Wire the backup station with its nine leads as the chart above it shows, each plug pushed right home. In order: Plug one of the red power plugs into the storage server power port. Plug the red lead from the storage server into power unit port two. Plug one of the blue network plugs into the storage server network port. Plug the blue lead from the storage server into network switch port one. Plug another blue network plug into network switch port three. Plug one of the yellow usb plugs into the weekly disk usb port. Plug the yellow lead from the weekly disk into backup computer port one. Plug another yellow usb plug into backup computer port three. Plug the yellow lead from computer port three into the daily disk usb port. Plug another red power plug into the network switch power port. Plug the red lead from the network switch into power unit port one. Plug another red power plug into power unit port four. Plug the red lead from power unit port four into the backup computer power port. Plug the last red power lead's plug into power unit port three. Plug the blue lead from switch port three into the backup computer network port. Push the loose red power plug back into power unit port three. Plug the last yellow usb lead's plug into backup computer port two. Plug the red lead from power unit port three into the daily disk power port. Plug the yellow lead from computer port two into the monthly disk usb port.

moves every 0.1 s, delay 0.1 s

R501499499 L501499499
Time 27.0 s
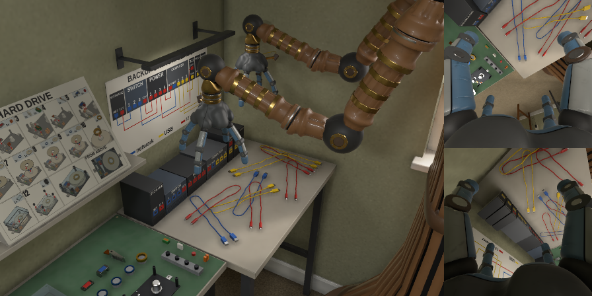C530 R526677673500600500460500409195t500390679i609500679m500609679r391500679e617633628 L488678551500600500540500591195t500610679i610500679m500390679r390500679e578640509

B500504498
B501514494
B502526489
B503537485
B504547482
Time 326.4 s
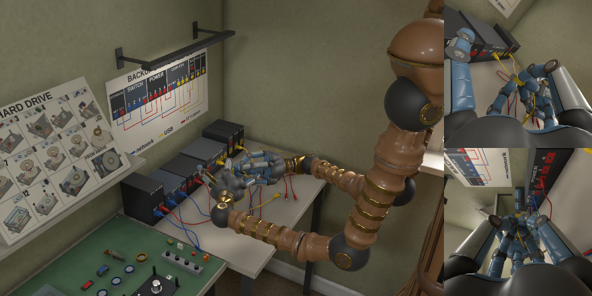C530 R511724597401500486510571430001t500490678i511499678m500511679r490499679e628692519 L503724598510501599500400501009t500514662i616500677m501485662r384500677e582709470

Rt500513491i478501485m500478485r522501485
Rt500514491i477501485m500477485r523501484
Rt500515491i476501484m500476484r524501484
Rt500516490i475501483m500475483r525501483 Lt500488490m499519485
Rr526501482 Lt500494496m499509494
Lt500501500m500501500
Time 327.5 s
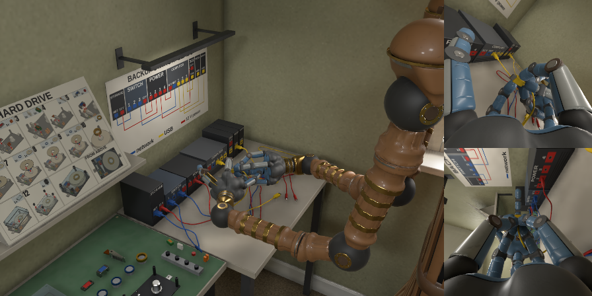C530 R511724596401500486510571430001t500490678i511500678m500511678r490499678e628692519 L503724598511501599500400501016t500519662i616500677m501482662r384500676e582709470

Lt500507501i517500491m500493501r483500491
Lt500504501i517500490r479500487
Li515500489r482500488
Li512500491r489500492
Li510500492r489500492
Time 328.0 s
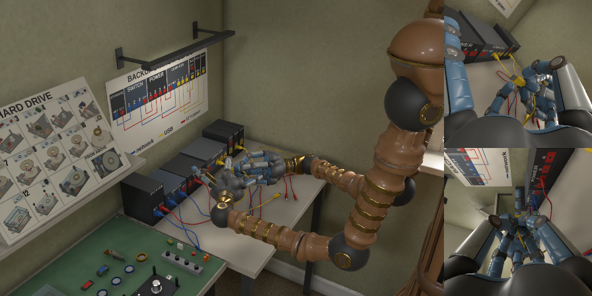C530 R511724597401500486510571430001t500490678i511500678m500511678r490499678e628692519 L503724598510501599500400501029t500525663i640500663m501475662r364499666e582709470

L503499497i506500495r491501492
L502499492r487501489
R501500504503501499500 L501499484m499500500
R502500509507502498500 L500497477499500501500r488501489
R503501516513503496500 L497489472494498504500r490501491
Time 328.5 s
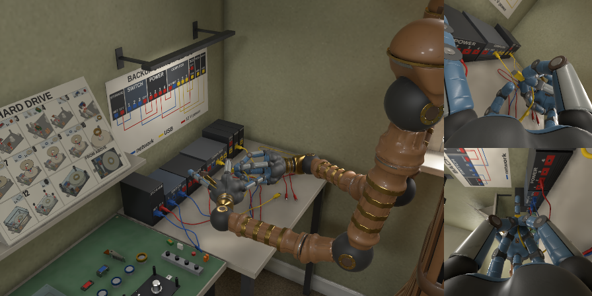C530 R511724598401503488510574434001t500491678i511500678m500511678r490499678e628692519 L502724591510501600501400501029t500525663i646500658m500475662r355500658e586710470

R505502524520505494500 L494480469488496507500r496500496
R507503529524506493500 L492472471483495511500r500500499
R508503532527507492500 L491467475478493515500r503500502
R508503534528508491500 L489466477475492517500r502500502
R507504534529508490500e504503502 L489468478473491519500r501500501
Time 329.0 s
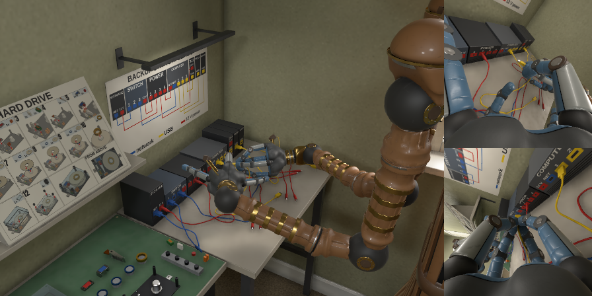C530 R514727615402519504517595472001t500491678i511500678m500511678r490499678e633696522 L497710576494536593521409536029t500525663i646500658m500475662r354500656e595711472

R507505535530508490500e503503502 L489472479472491520500
R507505536531509490500e506504504 L490479480474492519500
R507506537531509490500e509506507 L492486483478493516500
R504511536531509490500e510508511 L495491489484495512500
R501516534530509491500e512510517 L497495494490497508500
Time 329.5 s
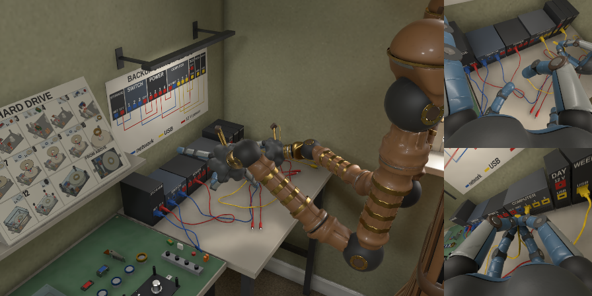C530 R517731637409527533536590525001t500491678i511500678m500511678r490499678e637699527 L491702565466565568537443573029t500525663i646500658m500475662r354500657e591711472

R497521530527508492500 L499498498
R494524526522506493500
R493522520516505495500
R494518514510504497500
R496512507505502499500
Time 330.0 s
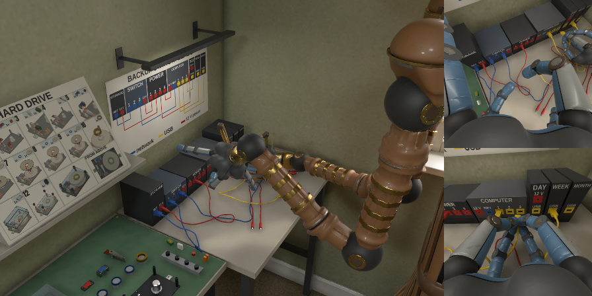C530 R513742651417521551549570552001t500491678i511500678m499511678r490499678e645706543 L490702564463566565538447576029t500525663i646500658m500475662r354500657e591711472

R498507503
L501499499
R500500500500500500500
hold
hold
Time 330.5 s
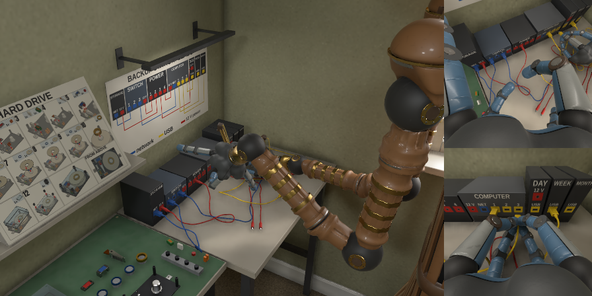C530 R513744652417521552550569552001t500491678i511500678m499511678r490499678e645707545 L490702564463566565538447576029t500525663i646500658m500475662r354500657e591711472

hold
R500498501503500500500
R499496501506500499500
R497495502507501498500
R496495503507501498500
